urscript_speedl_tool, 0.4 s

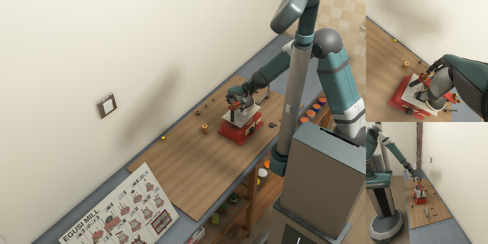R 147 1134 1206, 0 100 0, -66 0 75, 42, tips 16 8 124, 15 86 125, 6 43 74. Base. Camera 1378, -6 71 70, 100 8 0

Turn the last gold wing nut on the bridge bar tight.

speedl(in_tool([-0.022, -0.003, 0.000, 0.00, 0.00, 0.05]), a=5)
rq_move(144)
set_thumb([0.000, 0.000, 0.000])
set_index([0.000, -0.002, 0.000])
set_middle([0.000, 0.000, 0.000])
set_base([0.000, 0.000, 0.000])
